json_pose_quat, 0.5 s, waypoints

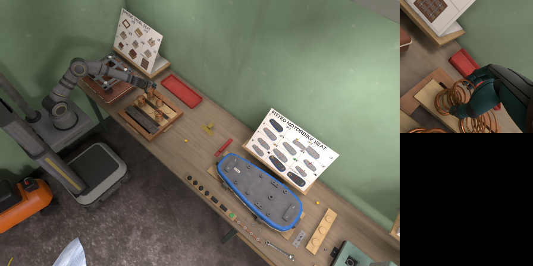R 593 -171 123, 0 0 -100, 100 0 0, 46, tips 13 9 105, 18 68 105, 3 68 106. Base. Camera -81 -1121 1515, 41 29 -86, 67 -74 7
{"arm": {"position": [0.593, -0.171, 0.123], "rotation": [0.001, -0.706, -0.708, 0.002], "gripper": 0.046, "thumb": [0.013, 0.009, 0.105], "index": [0.018, 0.068, 0.105], "middle": [0.003, 0.068, 0.106]}, "base": [0.000, 0.000, 0.000]}

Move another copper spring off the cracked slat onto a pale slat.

{"arm": {"position": [0.593, -0.172, 0.108], "rotation": [-0.003, -0.707, -0.707, -0.004], "gripper": 0.048, "thumb": [0.013, 0.008, 0.105], "index": [0.018, 0.069, 0.105], "middle": [0.003, 0.069, 0.106]}}
